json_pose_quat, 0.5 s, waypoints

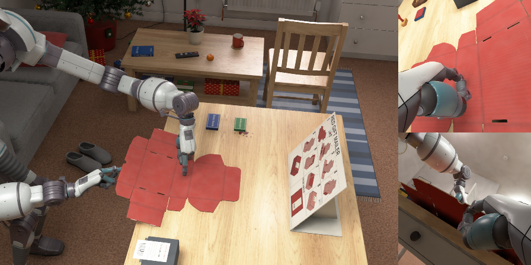R 536 -56 752, 76 29 -58, 53 22 82, 0, tips 44 96 117, 40 135 150, 7 50 80. L 793 102 807, -12 24 -96, -42 87 27, 0, tips 44 -96 117, 40 -134 150, 7 -50 80. Base. Camera 1028 -1320 2161, -9 76 -64, 99 13 2
{"right": {"position": [0.536, -0.056, 0.752], "rotation": [0.264, 0.500, 0.734, 0.377], "gripper": 0.000, "thumb": [0.044, 0.096, 0.117], "index": [0.040, 0.135, 0.150], "middle": [0.007, 0.050, 0.080]}, "left": {"position": [0.793, 0.102, 0.807], "rotation": [0.035, 0.220, -0.966, -0.130], "gripper": 0.000, "thumb": [0.044, -0.096, 0.117], "index": [0.040, -0.134, 0.150], "middle": [0.007, -0.050, 0.080]}, "base": [0.000, 0.000, 0.000]}

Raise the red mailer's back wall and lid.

{"right": {"position": [0.588, -0.056, 0.846], "rotation": [0.258, 0.505, 0.736, 0.369], "thumb": [0.045, 0.097, 0.117], "index": [0.040, 0.137, 0.149]}, "left": {"position": [0.793, 0.103, 0.797], "rotation": [0.038, 0.227, -0.961, -0.151], "thumb": [0.045, -0.096, 0.117], "index": [0.039, -0.139, 0.148]}, "base": [0.001, 0.000, 0.000]}
